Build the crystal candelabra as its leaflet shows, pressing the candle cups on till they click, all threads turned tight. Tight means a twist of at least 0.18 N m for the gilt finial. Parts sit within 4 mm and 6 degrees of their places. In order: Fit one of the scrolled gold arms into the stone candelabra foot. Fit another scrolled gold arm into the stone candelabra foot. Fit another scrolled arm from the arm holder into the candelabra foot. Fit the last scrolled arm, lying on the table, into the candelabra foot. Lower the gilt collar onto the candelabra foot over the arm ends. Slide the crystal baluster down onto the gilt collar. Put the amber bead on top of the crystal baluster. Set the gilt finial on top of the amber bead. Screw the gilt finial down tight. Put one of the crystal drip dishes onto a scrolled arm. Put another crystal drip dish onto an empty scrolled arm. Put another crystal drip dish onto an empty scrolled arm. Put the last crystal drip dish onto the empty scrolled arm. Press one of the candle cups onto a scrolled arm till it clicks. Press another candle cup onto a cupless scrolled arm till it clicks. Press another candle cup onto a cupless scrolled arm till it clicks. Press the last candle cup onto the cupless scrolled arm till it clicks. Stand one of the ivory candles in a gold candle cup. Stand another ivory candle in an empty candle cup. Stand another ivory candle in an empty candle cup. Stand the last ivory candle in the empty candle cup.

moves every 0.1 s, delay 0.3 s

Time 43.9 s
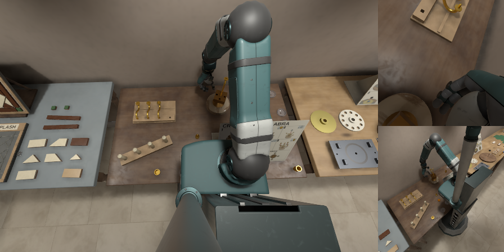C569 R529687380557581485423559524030t515524624i524569625m507569625e531558330 E500569

R450504479
R450505478
R450506478500501500500
R450508478499501500500
R451510479
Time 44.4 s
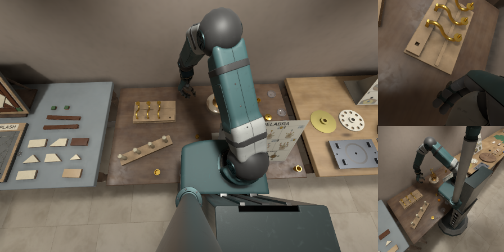C569 R501689370557580483423560524030t515524624i524569625m507569625e515559327 E500569

R451511480500497500500
R450512481500493500500
R451510483500491500500
R454508486500490500500
R462508489500492500500
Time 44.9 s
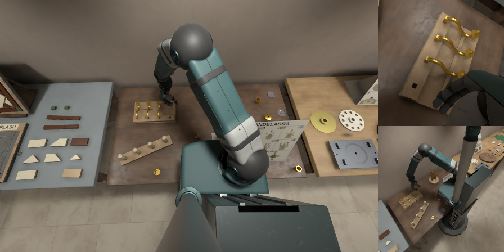C569 R474694359558580483423560523030t515524624i524569625m507569625e499564322 E500569

R474508493500495500500
R486506497501497501500
R495502499
R500500500500500500500
hold
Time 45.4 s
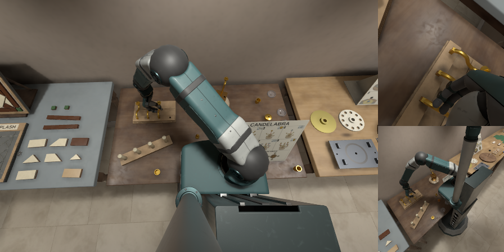C569 R452699353560580491421561511030t515524624i524569625m507569625e486573317 E500569

hold
R500507500
R500515500
R500520500
R501520500
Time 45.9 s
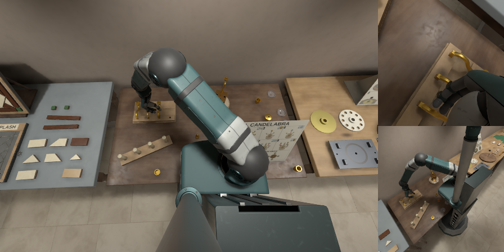C569 R450699353560580492421560511030t515524624i524569625m507569625e486574317 E500569

R501516500
R501511500
R500505500
hold
R500500500
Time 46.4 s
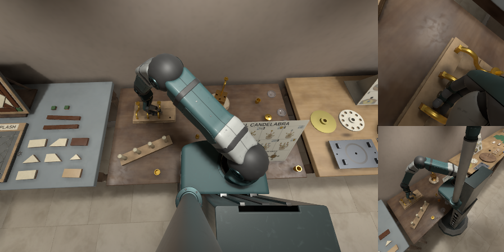C569 R450708353560580492421560511030t515524624i524569625m507569625e484581319 E500569

hold
Rt500504500i500496500m500495500
R500501500
R500503500t500504500i500496500m500495500
Rt500504500i500495500m500495500
Rt500504500m500495500
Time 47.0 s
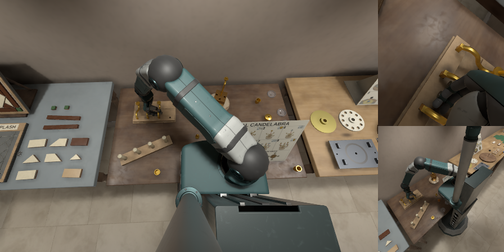C569 R450710353560580492421560511029t515525624i524569625m507568625e483582319 E500569

Rt500504500i500495500m500494500
Rt500504500i500495500m500494500
Rt500504500i500495500m500494500
Rt500504500i500495500m500499500
Rt500499500i500495500
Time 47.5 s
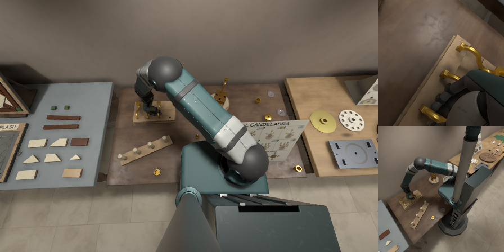C569 R450710353560580492421560511014t515531624i524562625m507560626e483583319 E500569

Rt500502500i500499500m499497499
Rt500509497i499497498m499493497
Rt501517494i498494497m499491496
Rt502521492i498492496m499490495
Rt502519493
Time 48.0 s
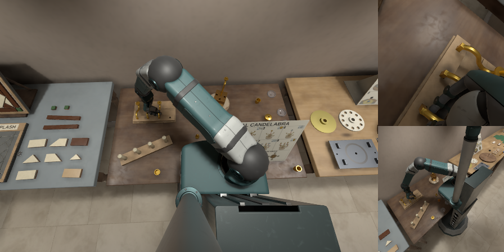C569 R450710353560580492421560511010t515531625i524556626m507557626e483583319 E500569

Rt502517494i498491497
hold
R500498500
R500496500
R501495500
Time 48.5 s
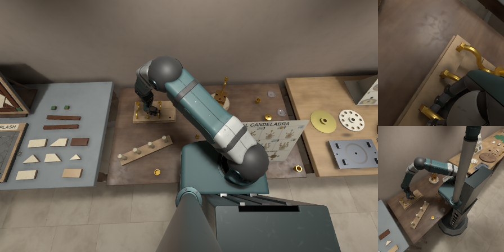C569 R450711353560580492421560511006t515535624i524557625m506556626e483583319 E500569

R501495500
R501496501
hold
R500499500
hold
